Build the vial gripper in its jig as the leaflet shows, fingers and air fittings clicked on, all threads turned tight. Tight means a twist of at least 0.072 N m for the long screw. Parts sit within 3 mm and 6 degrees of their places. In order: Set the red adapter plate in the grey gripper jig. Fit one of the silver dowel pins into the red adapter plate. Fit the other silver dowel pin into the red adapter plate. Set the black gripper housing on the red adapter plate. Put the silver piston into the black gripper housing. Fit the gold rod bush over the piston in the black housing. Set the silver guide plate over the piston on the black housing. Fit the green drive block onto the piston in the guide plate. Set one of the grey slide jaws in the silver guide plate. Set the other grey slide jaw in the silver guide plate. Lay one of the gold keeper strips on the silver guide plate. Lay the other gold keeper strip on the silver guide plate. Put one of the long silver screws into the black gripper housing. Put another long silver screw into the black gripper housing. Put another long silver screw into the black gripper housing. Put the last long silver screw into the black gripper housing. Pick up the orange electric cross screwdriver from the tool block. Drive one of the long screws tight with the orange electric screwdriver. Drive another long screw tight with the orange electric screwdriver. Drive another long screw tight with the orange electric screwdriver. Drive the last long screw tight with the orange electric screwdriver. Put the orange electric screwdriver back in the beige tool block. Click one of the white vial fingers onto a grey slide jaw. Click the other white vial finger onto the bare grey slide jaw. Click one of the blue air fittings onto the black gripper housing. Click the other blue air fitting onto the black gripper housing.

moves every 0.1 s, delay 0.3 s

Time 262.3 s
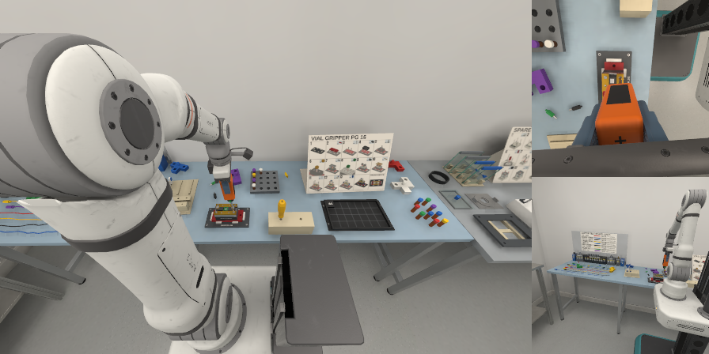C546 R467628359500600501512501401042e469520280 E410546

hold
R500508501
hold
hold
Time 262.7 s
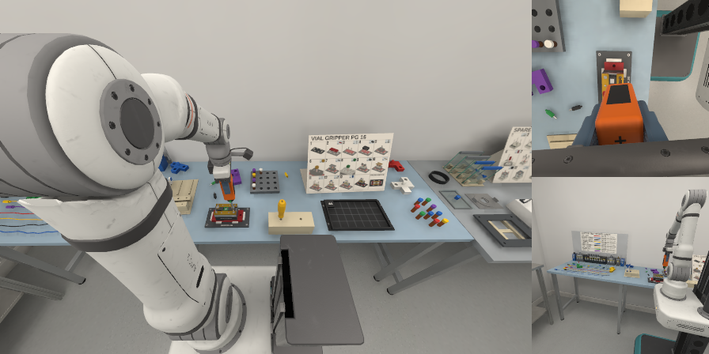C546 R467629359500600501512501401042e469520280 E410546

hold
R500508500
hold
hold
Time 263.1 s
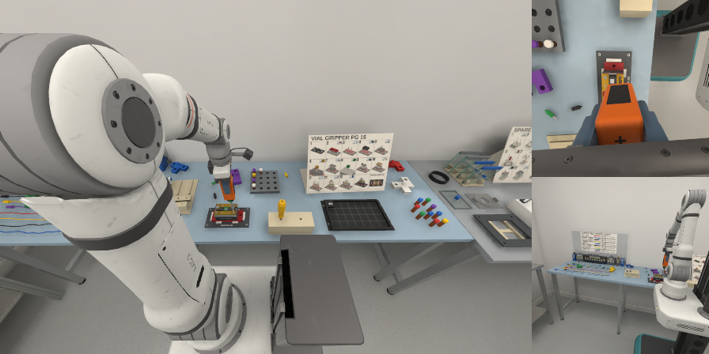C546 R467629359500600500512500401042e469520280 E410546

hold
hold
R500508500
hold
